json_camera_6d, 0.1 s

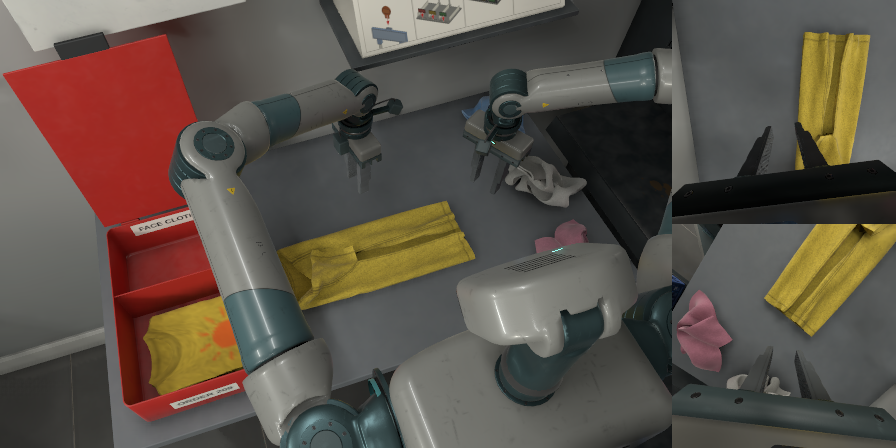R 328 -94 1230, 5 55 84, -74 -54 40, 41. L 49 -99 1252, 6 55 83, 46 72 -51, 40. Base. Camera 1126, -6 -55 -83
{"right": {"position": [0.328, -0.094, 1.230], "rotation": [-0.671, 0.639, -0.376, -0.740, -0.542, 0.399], "gripper": 0.041}, "left": {"position": [0.049, -0.099, 1.252], "rotation": [0.885, -0.415, 0.211, 0.462, 0.723, -0.514], "gripper": 0.040}, "base": [0.000, 0.000, 0.000]}

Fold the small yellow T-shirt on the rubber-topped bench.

{"right": {"position": [0.330, -0.087, 1.228], "rotation": [-0.645, 0.659, -0.387, -0.763, -0.523, 0.379], "gripper": 0.041}, "left": {"position": [0.051, -0.094, 1.253], "rotation": [0.877, -0.427, 0.221, 0.477, 0.715, -0.511], "gripper": 0.040}, "base": [0.000, 0.000, 0.000]}
